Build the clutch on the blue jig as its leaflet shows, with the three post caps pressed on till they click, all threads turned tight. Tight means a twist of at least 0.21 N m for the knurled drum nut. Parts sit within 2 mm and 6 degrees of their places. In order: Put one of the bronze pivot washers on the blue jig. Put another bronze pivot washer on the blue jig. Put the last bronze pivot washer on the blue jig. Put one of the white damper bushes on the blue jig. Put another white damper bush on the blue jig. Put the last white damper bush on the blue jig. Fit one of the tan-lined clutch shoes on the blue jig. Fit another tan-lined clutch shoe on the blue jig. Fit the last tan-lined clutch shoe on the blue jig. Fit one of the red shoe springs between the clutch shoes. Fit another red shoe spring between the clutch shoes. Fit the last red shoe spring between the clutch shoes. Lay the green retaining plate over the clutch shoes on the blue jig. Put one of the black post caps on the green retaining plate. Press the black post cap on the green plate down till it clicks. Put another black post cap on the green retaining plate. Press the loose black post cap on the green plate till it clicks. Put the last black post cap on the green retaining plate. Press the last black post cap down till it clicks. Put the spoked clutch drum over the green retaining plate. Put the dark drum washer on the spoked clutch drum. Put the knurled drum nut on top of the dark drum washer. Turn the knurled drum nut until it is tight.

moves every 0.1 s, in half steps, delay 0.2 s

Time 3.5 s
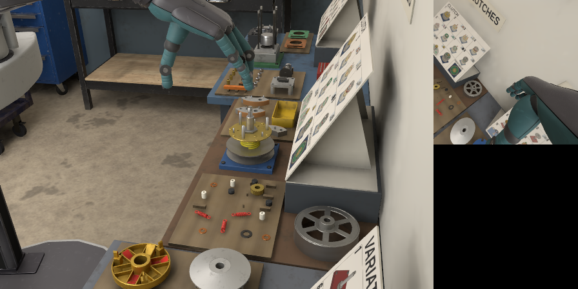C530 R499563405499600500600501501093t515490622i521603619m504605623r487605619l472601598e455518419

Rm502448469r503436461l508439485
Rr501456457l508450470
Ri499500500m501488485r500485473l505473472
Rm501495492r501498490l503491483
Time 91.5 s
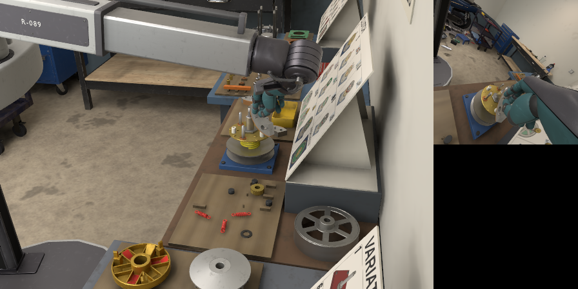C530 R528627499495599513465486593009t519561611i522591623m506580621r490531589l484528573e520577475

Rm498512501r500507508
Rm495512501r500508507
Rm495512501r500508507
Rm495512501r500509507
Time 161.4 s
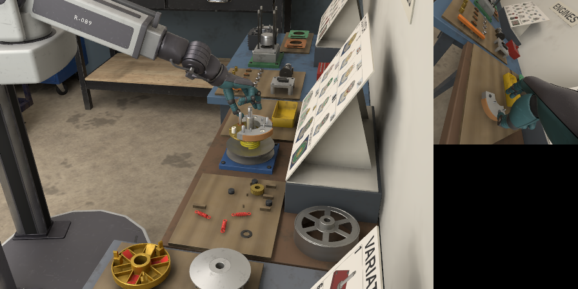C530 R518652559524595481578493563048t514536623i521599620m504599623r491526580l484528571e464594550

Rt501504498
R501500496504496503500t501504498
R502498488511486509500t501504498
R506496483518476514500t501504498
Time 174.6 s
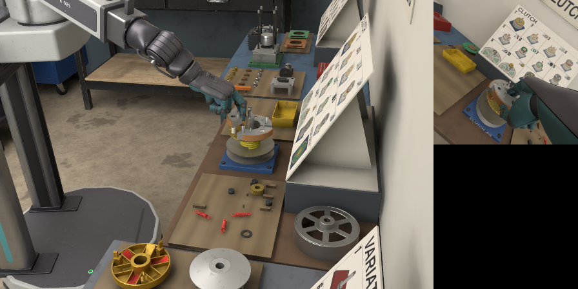C530 R503635520511599506598490486031t518550617i520597621m503596623r491526581l483528572e452581534

R504502501
R504506501
R504510500
R504512500
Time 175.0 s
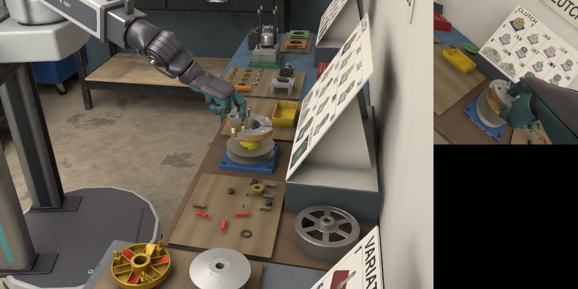C530 R503635520511599506598490486031t519550617i520597621m503595623r491526581l483528572e452581534

R504510501
R504510501
R504510500
R504512500
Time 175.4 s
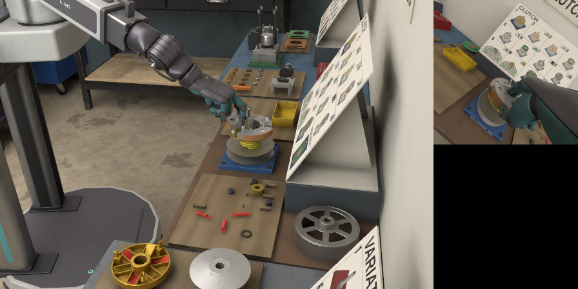C530 R503637520511599506598490486031t519550617i520597621m503595623r491526581l483528572e452583533

R502512502
R502512502
R502500500500500500500
hold
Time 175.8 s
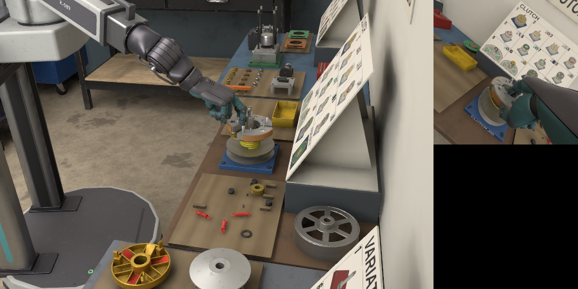C530 R503639520512599506598489486031t519550617i520597621m503595623r491526581l483528572e452585533

hold
hold
hold
hold
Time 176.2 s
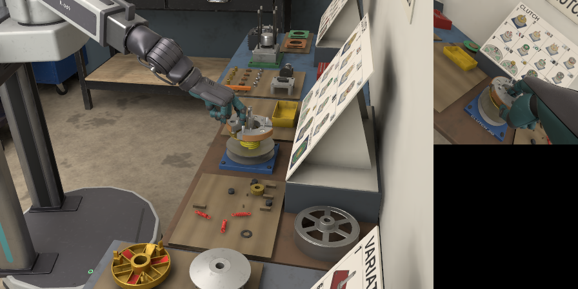C530 R503639520512599506598489486031t519550617i520597621m503595623r491526581l483528572e452585533

hold
R504502500500498500500
R504502500500496500500
R504504498500496500500
R506504497500496500500
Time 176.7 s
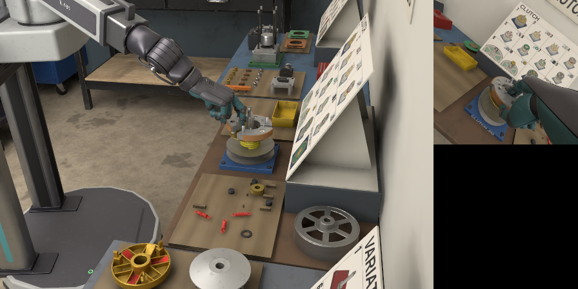C530 R503639520512599506598489486031t519550617i520597621m503595623r491526581l483528572e452585533

R506502497500496500500
R504502500
hold
R504500500500500502500
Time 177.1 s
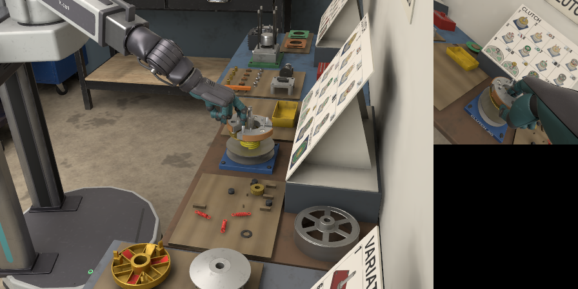C530 R503639520512599507599489490031t519550617i520597621m503595623r491526581l483528572e452585532

R504500500
hold
hold
R502502502500504500500
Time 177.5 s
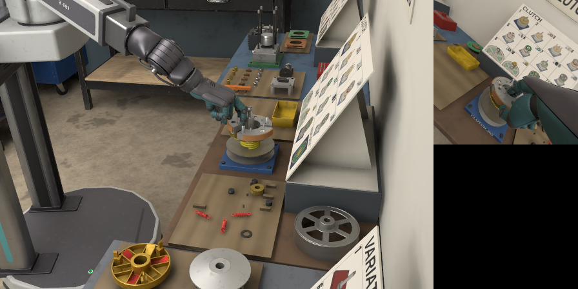C530 R504639520511599507599490491031t519550617i520597621m503595623r491526581l483528572e453585531

hold
R502502502500504500500
R502502502500506500500
R500502502498506500500
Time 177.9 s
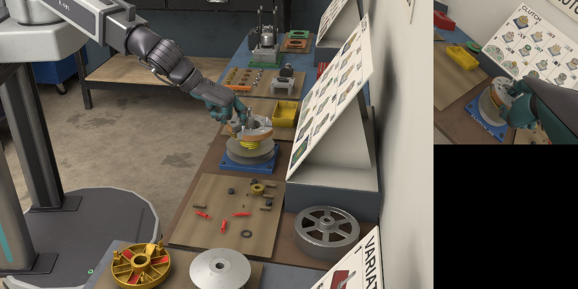C530 R503639520511599507599490489031t519550617i520597621m503595623r491526581l483528572e452585532

R502502502498504500500
R502502502500504500500t501514491m501500500
R500500502500506500500m502500500
R500500504500506500500t500514492m502499501
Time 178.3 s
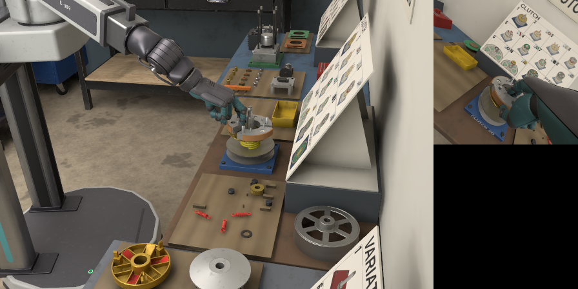C530 R503639520511599506598489486031t519550617i520597621m503595623r491526581l483528572e452585533

R502502502500504500500m501497501
R502502502500504500500i500493501m500494501
R500500502500504500500m499491501
R500500502
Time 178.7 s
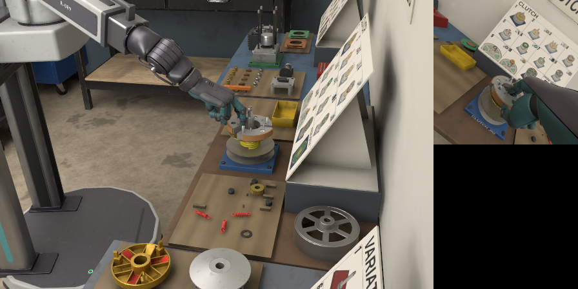C530 R503640521512599506598489482032t517551616i520598621m505598623r491526581l483528572e452585535

hold
Rt504512493m498496499
hold
Rt505512493m497496499
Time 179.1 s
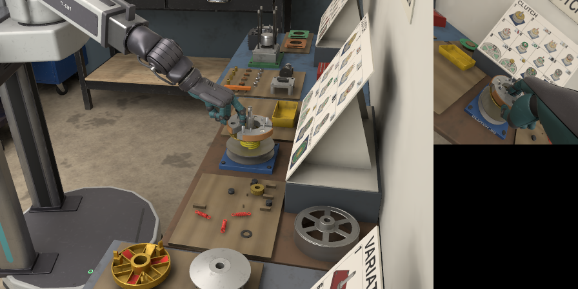C530 R503640521512599505598489481031t516551616i520598620m505598623r491526581l483528572e451585535

R502502500m497492500
R502506500t505512493m498490500
R502508500m498488500
R502510500
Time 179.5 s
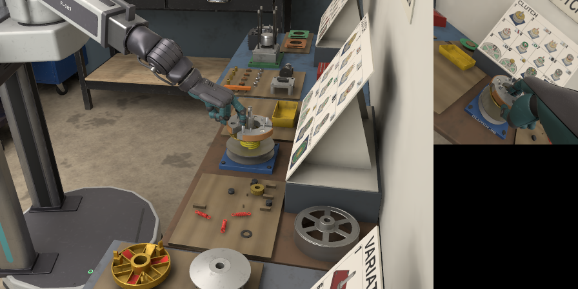C530 R503640521512599505598489481031t517552616i520598620m503598622r491526581l483528572e451586535

R502510502
R502510502t504512493m501497501
R502508500m502495502
R502500500500500500500m502493502
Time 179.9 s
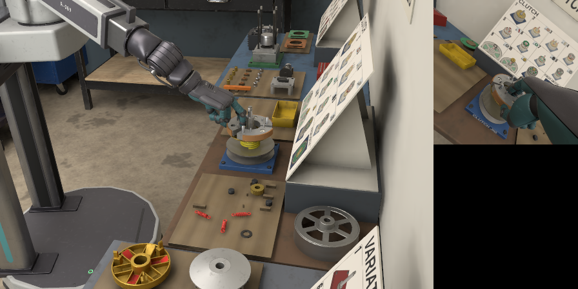C530 R503642521512599505598489481031t517551616i520598620m503597622r491526581l483528572e451587535

Rt503512493
Rm501493501
Ri499494501
hold
Rt500503499i500503499m499500500
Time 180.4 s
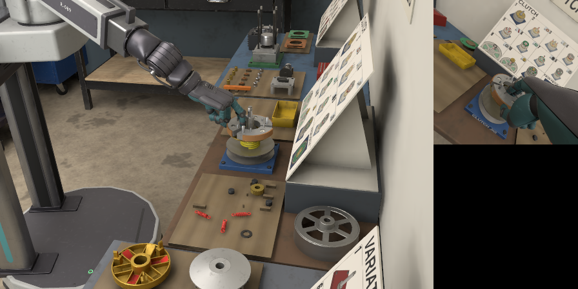C530 R503642521513599505597488481031t518551617i520597620m505598624r491526581l483528572e451587535

Rt495481508i501506498m499500500
Rt493472509i501509497m500499500
Rt493469507i501505498
Rt499494501i501504499m501498500
Rt502510498i501502500m502497501
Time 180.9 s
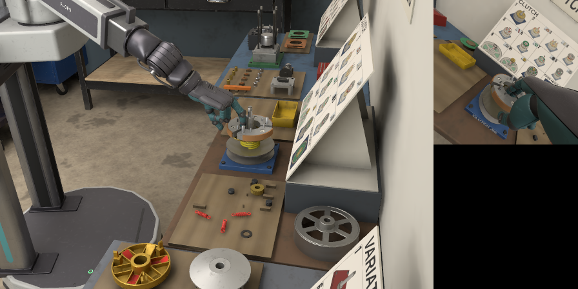C530 R503642521513599505598489481052t513532624i520600619m505599623r491526581l483528572e451587535

Rt504516497i500499501
Rt503511497m502496500
Ri499501500m501496500
Rt501503499m500496500
